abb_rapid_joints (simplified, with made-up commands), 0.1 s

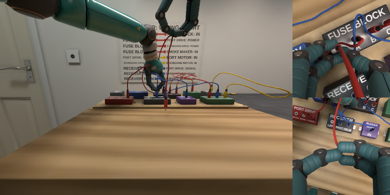R joints 141 66 -83 111 100 -80 151, 507 -77 236, 41 14 -90, 28 -96 -2, 0, tips 0 -7 129, 12 3 130, -12 3 131. L joints 120 29 -83 57 -89 65 -63, 683 -56 60, 33 -23 -91, -48 -88 5, 0, tips 0 4 143, 12 -14 147, -12 0 143. Torso joints 395. Base. Head 0 13. Camera 189 0 124, 98 0 -22, 0 -100 0
T_ROB_R: MoveAbsJ [140.8,65.8,-82.6,110.7,100.0,-79.6,151.4], v10, fine, tool0;
T_ROB_R: g_MoveTo 0.0;
T_ROB_R: Set_thumb [0.0,-7.0,129.0];
T_ROB_R: Set_index [11.5,2.8,130.0];
T_ROB_R: Set_middle [-11.5,3.0,130.8];
T_ROB_L: MoveAbsJ [119.7,28.7,-83.2,56.8,-88.5,64.5,-62.6], v10, fine, tool0;
T_ROB_L: g_MoveTo 0.0;
T_ROB_L: Set_thumb [0.0,4.2,143.4];
T_ROB_L: Set_index [11.5,-13.5,146.8];
T_ROB_L: Set_middle [-11.5,0.2,143.1];
Set_torso [395.2];
Set_base [0.0,0.0,0.0];
Set_head [0.0,12.5];

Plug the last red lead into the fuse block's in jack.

T_ROB_R: MoveAbsJ [140.7,65.8,-82.6,110.5,100.0,-79.6,151.2], v10, fine, tool0;
T_ROB_R: Set_thumb [0.0,-2.8,126.2];
T_ROB_R: Set_index [11.5,0.4,128.4];
T_ROB_R: Set_middle [-11.5,-1.1,128.5];
T_ROB_L: MoveAbsJ [119.1,28.2,-83.4,55.9,-88.3,64.6,-63.2], v80, fine, tool0;
T_ROB_L: Set_thumb [0.0,-16.9,130.5];
T_ROB_L: Set_index [11.5,9.7,136.2];
T_ROB_L: Set_middle [-11.5,11.7,137.0];
Set_base [0.0,0.1,0.0];
